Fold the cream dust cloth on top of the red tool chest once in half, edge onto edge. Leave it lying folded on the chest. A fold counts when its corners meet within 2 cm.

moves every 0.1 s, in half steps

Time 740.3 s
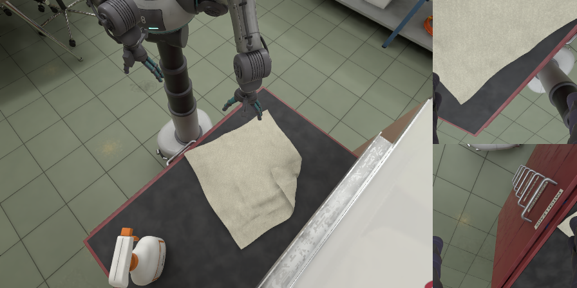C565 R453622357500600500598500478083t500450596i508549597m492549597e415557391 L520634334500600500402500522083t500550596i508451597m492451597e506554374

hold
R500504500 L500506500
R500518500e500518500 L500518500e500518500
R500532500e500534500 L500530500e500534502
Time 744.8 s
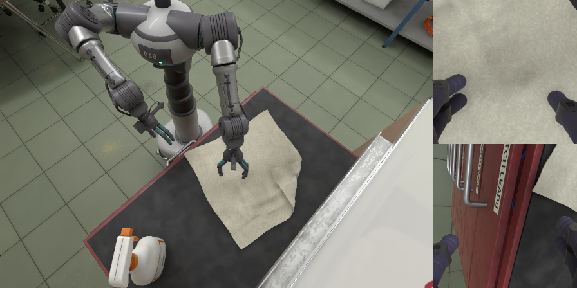C565 R460661327534591475579458456068t500461597i508541597m492541597e413604380 L515666299505587452401511508055t500536596i508469597m492469597e504596365

R508506461495510484500t500507500i500494500m500494500 L492500455480496502500t500493500i500505500m500505500
R508506461495510484500t500499499i500500499m500500499 L494500454480496502500t500495500i500505500m500505500
R508506461495510484500t500502500i500498500m500498500 L494500456480496502500i500504500m500504500
R507506465495508484500t500508500i500493501m500493501 L492506461482496500500t500498500i500504500m500504500
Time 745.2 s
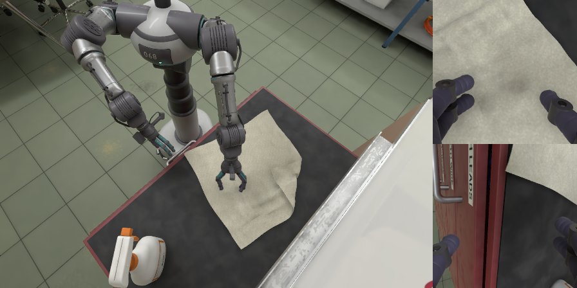C565 R462662318543585469571448452065t500462597i508539597m492539597e414610376 L514667289506579440401510503045t500530596i508474597m492474597e504601361

R506504475495506488500t500498500i500500499m500500499 L493518471488498499500t500497500
R503502486497504492500i500501499m500501499 L496530482492500501500t500496500
Rt500494499i500504499m500504499 L499536492t500496500
L500534498t500494499i500505499m500505499
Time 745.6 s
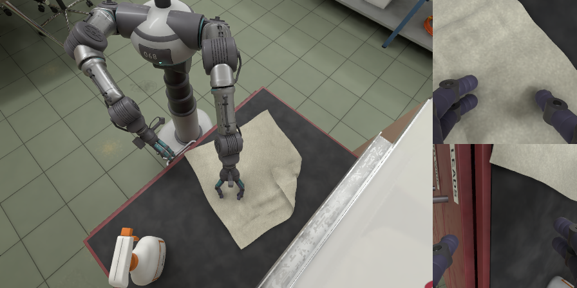C565 R463662315546582467567443452066t500461596i508538597m492538597e414613375 L513673285507576436401511502039t500526596i508476597m492476597e504607358

L500524500t500486497i500511498m500511498
L500514502t500498500i500501500m500501500
L500506502t500502501i500496501m500496501
hold
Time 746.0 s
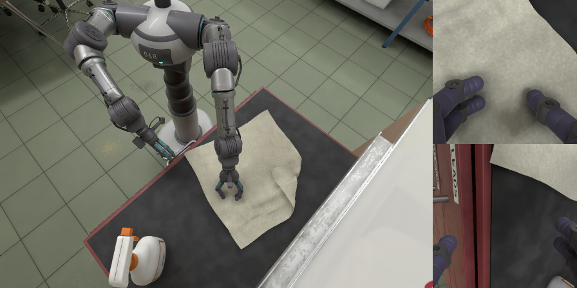C565 R463662315546582467567443452067t500461596i508539597m492539597e414613375 L513676285507576436401511502030t500521596i508479597m492480596e505609357

Lm500493501
Lt500504500
Lt500505500m500496500
L496504496m500499500
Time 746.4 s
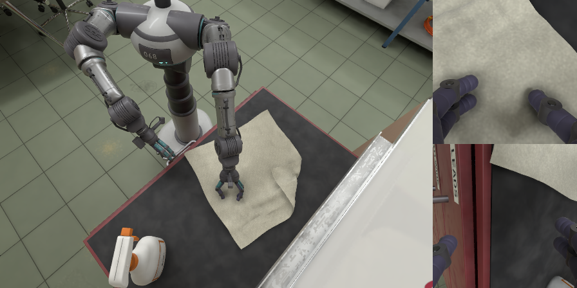C565 R463662315546582467567443452067t500461596i508539597m492539597e414613375 L513676285507576436401511502035t500522595i508476597m492475597e505609357

L489504493t500505501m500501500
L480504484t500505501
L474504476t500506501
L467504469
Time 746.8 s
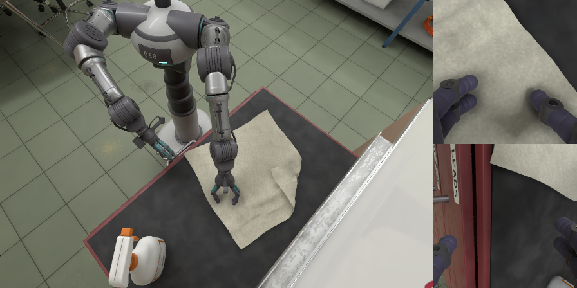C565 R463662315546582467567443452067t500461596i508539597m492539597e414613375 L509676281507576436401511502036t500523596i508476597m492476597e501612355

L463504467
L463504467
L465504471t500505501
L474504478
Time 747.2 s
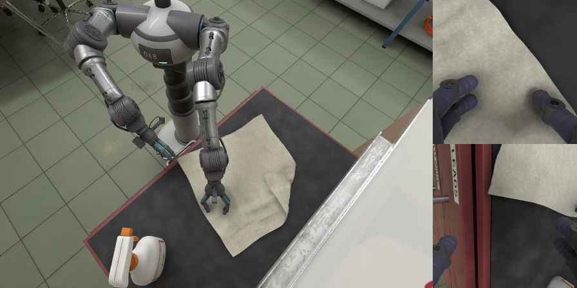C565 R463662315546582467567443452067t500461596i508539597m492539597e414613375 L502676275506576435401510502037t500525596i508476597m492476597e495619353

L483504486
L491494493
L496482498
L498462504502500498500t500501500
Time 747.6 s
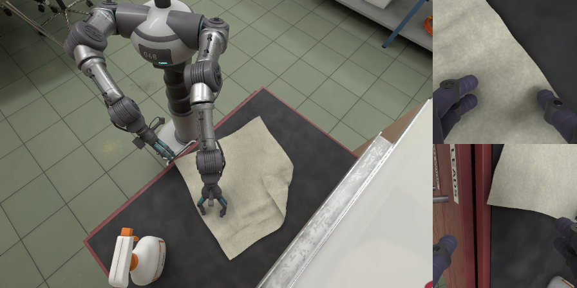C565 R463662315546583467567444452067t500461596i508539597m492539597e414613375 L501673273507577436401511502041t500528597i508476597m492476597e493621353

L499448514502500496500t500499500i500498500m500499500
L498452538507500491500t500498500
R500500500 L496466563513502485500t500500499i500496500m500496500
L494480587516504480500i500497500m500497500
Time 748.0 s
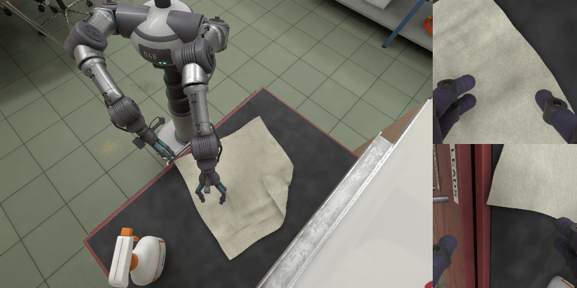C565 R463663315546582467567443452067t500461596i508539597m492539597e414613375 L500665283512580441402518504042t500527596i508474597m492474597e489609358

L496490603520506476500t500501500i500498500
L496496611522506474500t500503500i500497500m500497500
R500500500 L495498613522504476500t500502500i500499500m500498500
R500502500 L494498611524504476500t500504500i500496500m500495500
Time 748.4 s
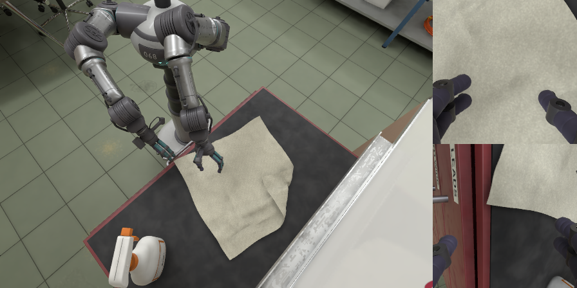C565 R463663315546583467567443452067t500461596i508539597m492539597e414614375 L498663307525585453407534512047t500530596i508472597m492472597e478597370

L496498611524506476500t500501500i500498500m500498500e464466564
L496498611524506476500t500504500i500495500m500496500e480466564
L494498611524506478500t500501500i500498500m500499500e492464563
R500500502 L494498609526506477500t500505500i500496500m500496500e502466560
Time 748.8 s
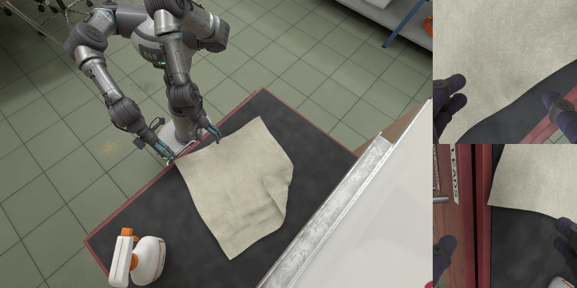C565 R463663315546582467567443452067t500461596i508539597m492539597e414614375 L497663331538587467415546524053t500532596i508468597m492468597e472590384

R500504500 L496498605524506478500t500501500i500499500m500499500e505470554
R500514500 L499510591520504482500t500504500i500496500m500495500e504480540
R500526500 L501524574517504486500t500504500i500496500e500492518
R500542500 L503540548511502493500m500496500e495506490
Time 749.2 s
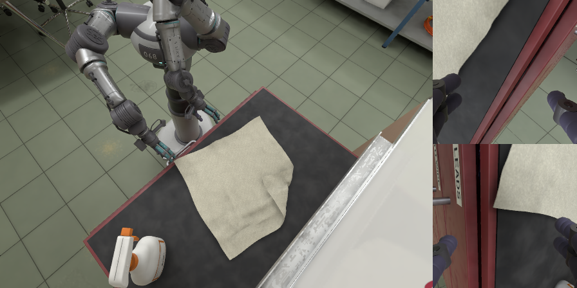C565 R463667315546582467567443452067t500461596i508539597m492539597e414615374 L496666349547585478422552534061t500536596i508464597m492464597e473586392

R500552500 L506552524e493516469
R500546500 L507546511e493520467
R500530500 L505530506500500500500e496514476
R500514502 L502514502e497508486
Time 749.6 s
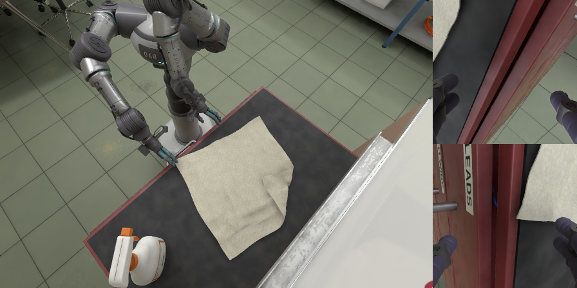C565 R463675315546582467567443452067t500461596i508539597m492539597e414620373 L497675351548585479422552535063t500538596i508463597m492463597e471589387

Le499504494
L500500500
hold
Rt500499500
R506504501
R514508503
